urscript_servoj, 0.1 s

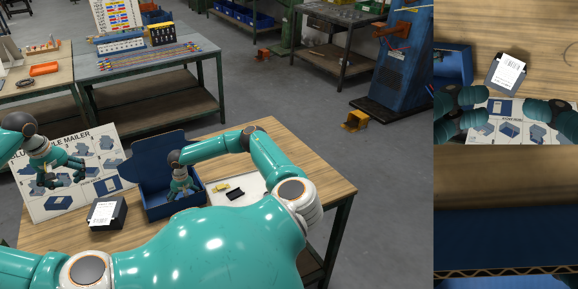R joints 88 33 -91 78 90 -69 -26, 494 -58 826, 1 0 -100, 1 100 0, 37, tips 0 -27 130, 12 27 131, -12 26 130. L joints 100 89 -63 111 112 -92 -41, 411 280 1163, 17 -13 -98, 1 99 -14, 29, tips 0 23 130, 12 -23 131, -12 -23 131. Torso joints 486. Base. Camera -358 86 1739, 76 -27 -59, -39 -92 -7
servoj([1.5391, 0.5721, -1.5893, 1.3643, 1.5685, -1.2078, -0.4558]) # right
rq_move(181) # right
set_thumb([0.000, -0.027, 0.130]) # right
set_index([0.012, 0.027, 0.131]) # right
set_middle([-0.012, 0.026, 0.130]) # right
servoj([1.7380, 1.5447, -1.1020, 1.9335, 1.9587, -1.6075, -0.7148]) # left
rq_move(197) # left
set_thumb([0.000, 0.023, 0.130]) # left
set_index([0.012, -0.023, 0.131]) # left
set_middle([-0.012, -0.023, 0.131]) # left
set_torso([0.486])
set_base([0.000, 0.000, 0.0000])

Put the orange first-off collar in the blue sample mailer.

servoj([1.5767, 0.6121, -1.5686, 1.4334, 1.5695, -1.2357, -0.4191]) # right
rq_move(174) # right
set_thumb([0.000, -0.028, 0.130]) # right
set_index([0.012, 0.029, 0.132]) # right
set_middle([-0.012, 0.026, 0.131]) # right
servoj([1.7392, 1.5462, -1.1008, 1.9357, 1.9596, -1.6080, -0.7136]) # left
rq_move(196) # left
set_index([0.012, -0.022, 0.131]) # left
set_middle([-0.012, -0.022, 0.131]) # left
